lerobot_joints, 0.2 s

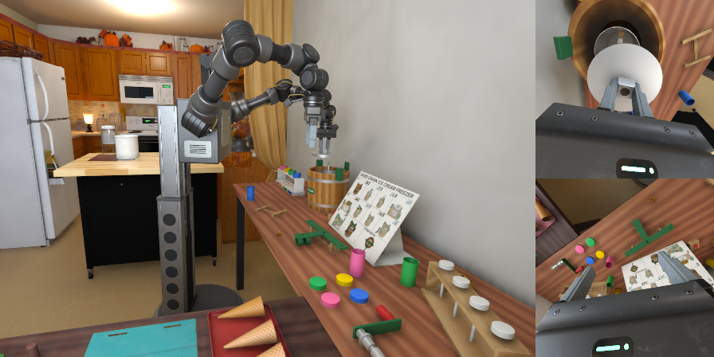R joints -34 140 41 99 -77 38 136, 494 -396 412, 0 0 -100, 0 100 0, 110. L joints 118 13 -127 69 -71 36 -113, 632 211 308, -1 0 -100, -97 -24 1, 25. Torso joints 782. Base. Camera 385 -1447 519, -3 97 -22, 100 4 3
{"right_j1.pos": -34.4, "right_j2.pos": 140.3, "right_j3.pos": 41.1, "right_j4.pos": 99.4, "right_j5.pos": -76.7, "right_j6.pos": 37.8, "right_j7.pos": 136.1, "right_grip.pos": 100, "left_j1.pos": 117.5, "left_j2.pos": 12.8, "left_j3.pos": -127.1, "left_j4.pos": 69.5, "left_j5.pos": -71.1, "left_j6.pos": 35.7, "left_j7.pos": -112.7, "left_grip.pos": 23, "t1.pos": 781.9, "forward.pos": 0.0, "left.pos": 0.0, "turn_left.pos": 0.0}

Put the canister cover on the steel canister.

{"right_j1.pos": -34.3, "right_j2.pos": 140.3, "right_j3.pos": 41.2, "right_j4.pos": 99.6, "right_j5.pos": -76.7, "right_j6.pos": 37.8, "right_j7.pos": 136.4, "right_grip.pos": 100, "left_j1.pos": 115.0, "left_j2.pos": 7.9, "left_j3.pos": -129.5, "left_j4.pos": 60.2, "left_j5.pos": -70.6, "left_j6.pos": 38.9, "left_j7.pos": -114.4, "left_grip.pos": 0, "t1.pos": 782.1, "forward.pos": 0.0, "left.pos": 0.0, "turn_left.pos": 0.0}
